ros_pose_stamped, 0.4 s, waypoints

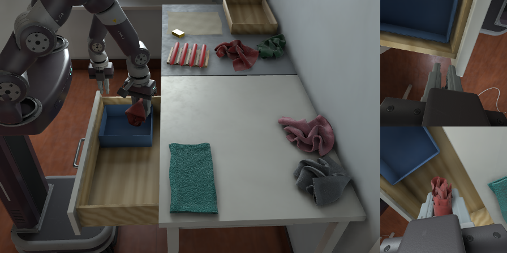R 404 -55 235, -1 0 -100, 93 -38 -1, 28. L 223 228 115, 0 0 -100, -100 -1 0, 13. Base. Camera 507 -994 1015, 5 74 -67, 100 -5 2
right_pose: {position: {x: 0.4045, y: -0.0555, z: 0.2349}, orientation: {x: -0.830, y: -0.558, z: 0.003, w: 0.001}}
right_gripper: {position: 0.0281}
left_pose: {position: {x: 0.2228, y: 0.2283, z: 0.1145}, orientation: {x: 0.712, y: -0.702, z: 0.000, w: 0.001}}
left_gripper: {position: 0.0132}
base: {forward: 0.0000, left: 0.0000, turn_left: 0.000}

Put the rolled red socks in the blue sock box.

right_pose: {position: {x: 0.3873, y: -0.0175, z: 0.2306}, orientation: {x: -0.900, y: -0.436, z: 0.004, w: 0.000}}
right_gripper: {position: 0.0268}
left_pose: {position: {x: 0.2315, y: 0.2344, z: 0.1431}, orientation: {x: 0.713, y: -0.701, z: -0.001, w: 0.000}}
left_gripper: {position: 0.0287}
base: {forward: 0.0003, left: 0.0002, turn_left: 0.000}
